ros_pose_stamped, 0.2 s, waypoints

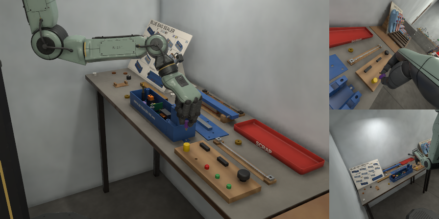R 434 -337 127, 1 0 -100, 18 -98 0, 0, tips 12 44 147, 22 69 150, 8 53 76, -14 50 68. Base. Camera -225 -1154 671, 51 74 -43, 83 -56 2
pose: {position: {x: 0.4338, y: -0.3370, z: 0.1266}, orientation: {x: 0.996, y: 0.090, z: 0.003, w: 0.002}}
gripper: {position: 0.0000}
thumb: {thumb_x: 0.0115, thumb_y: 0.0443, thumb_z: 0.1472}
index: {index_x: 0.0219, index_y: 0.0692, index_z: 0.1501}
middle: {middle_x: 0.0080, middle_y: 0.0535, middle_z: 0.0760}
ring: {ring_x: -0.0139, ring_y: 0.0505, ring_z: 0.0681}
base: {forward: 0.0000, left: 0.0000, turn_left: 0.000}

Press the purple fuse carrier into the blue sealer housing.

pose: {position: {x: 0.4415, y: -0.2920, z: 0.1529}, orientation: {x: 0.996, y: 0.090, z: 0.001, w: 0.000}}
thumb: {thumb_x: 0.0154, thumb_y: 0.0663, thumb_z: 0.1386}
index: {index_x: 0.0264, index_y: 0.0452, index_z: 0.1396}
middle: {middle_x: 0.0080, middle_y: 0.0539, middle_z: 0.0756}
ring: {ring_x: -0.0141, ring_y: 0.0512, ring_z: 0.0678}
